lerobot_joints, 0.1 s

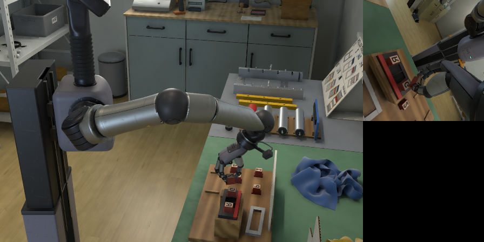R joints 119 21 38 71 149 95 19, 487 -138 164, 7 10 -99, -99 -6 -8, 20, tips 13 22 104, 20 54 106, 6 55 105, -8 36 47. Torso joints 767. Base. Camera 329 -1302 951, 1 89 -46, 100 -1 0
{"j1.pos": 118.8, "j2.pos": 21.2, "j3.pos": 37.9, "j4.pos": 70.8, "j5.pos": 149.1, "j6.pos": 94.5, "j7.pos": 18.9, "grip.pos": 25, "thumb_x.pos": 13.5, "thumb_y.pos": 21.5, "thumb_z.pos": 104.3, "index_x.pos": 20.4, "index_y.pos": 53.6, "index_z.pos": 105.9, "middle_x.pos": 5.6, "middle_y.pos": 54.6, "middle_z.pos": 105.2, "ring_x.pos": -8.4, "ring_y.pos": 35.8, "ring_z.pos": 47.2, "t1.pos": 767.3, "forward.pos": 0.0, "left.pos": 0.0, "turn_left.pos": 0.0}

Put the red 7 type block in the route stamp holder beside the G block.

{"j1.pos": 117.7, "j2.pos": 28.0, "j3.pos": 39.3, "j4.pos": 71.5, "j5.pos": 149.5, "j6.pos": 91.6, "j7.pos": 28.4, "grip.pos": 6, "thumb_x.pos": 14.7, "thumb_y.pos": 30.6, "thumb_z.pos": 102.2, "index_x.pos": 19.6, "index_y.pos": 48.3, "index_z.pos": 104.5, "middle_x.pos": 5.4, "middle_y.pos": 51.5, "middle_z.pos": 103.9, "ring_x.pos": -8.4, "ring_y.pos": 35.8, "ring_z.pos": 47.1, "t1.pos": 767.3, "forward.pos": 0.0, "left.pos": 0.0, "turn_left.pos": 0.0}
